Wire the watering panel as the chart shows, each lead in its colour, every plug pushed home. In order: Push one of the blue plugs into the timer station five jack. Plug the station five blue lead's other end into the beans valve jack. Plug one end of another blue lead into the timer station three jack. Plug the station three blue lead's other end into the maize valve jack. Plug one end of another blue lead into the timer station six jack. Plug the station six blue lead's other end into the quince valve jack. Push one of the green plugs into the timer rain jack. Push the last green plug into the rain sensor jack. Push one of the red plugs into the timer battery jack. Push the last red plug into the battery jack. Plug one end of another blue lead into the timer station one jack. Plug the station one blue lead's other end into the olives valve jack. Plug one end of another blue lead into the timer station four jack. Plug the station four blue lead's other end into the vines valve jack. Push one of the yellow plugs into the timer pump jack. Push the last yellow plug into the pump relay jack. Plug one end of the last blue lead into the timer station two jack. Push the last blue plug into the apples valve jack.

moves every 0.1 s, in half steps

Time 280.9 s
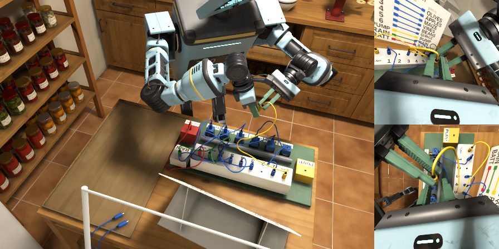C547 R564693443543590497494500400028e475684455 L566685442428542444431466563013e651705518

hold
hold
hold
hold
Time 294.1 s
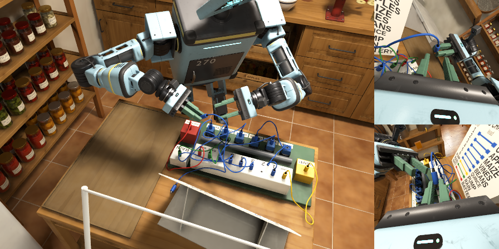C547 R513693435581543459454501411013e402684493 L526689440405517475470440574034e623717504

R498498500
hold
hold
hold
L491496495
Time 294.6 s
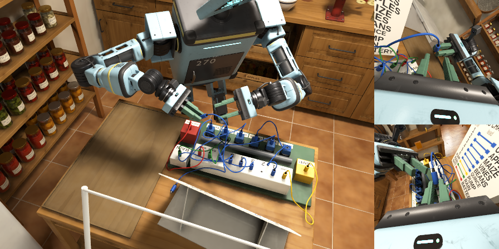C547 R513692435581543459454501411013e402684493 L526689440405517475470440574034e623717504

L477494487
L463492477
L455492472502500500500
L460494479
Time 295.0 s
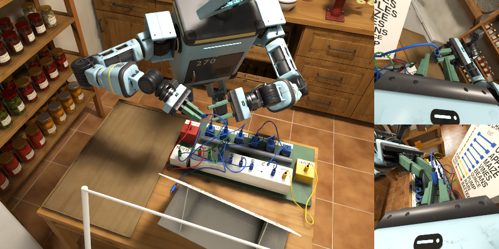C547 R513692435581543459454501411013e402684493 L519688436405517475470440574034e617714500

L471502488
L485504494
hold
hold
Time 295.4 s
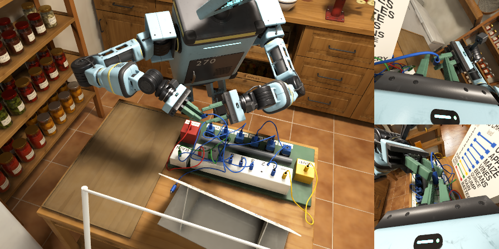C547 R513692435581543459454501411013e402684493 L515688434405517475470440574034e613713499

L500500502500500500466
hold
hold
hold
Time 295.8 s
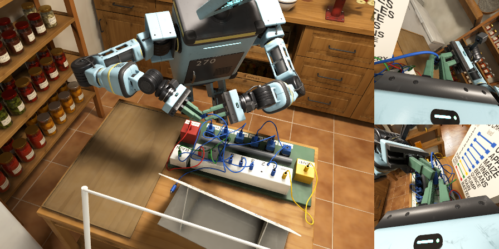C547 R513692435581543459454502411013e402684493 L515688434405517475470440574013e613713499

R500500500500500500516
hold
hold
hold
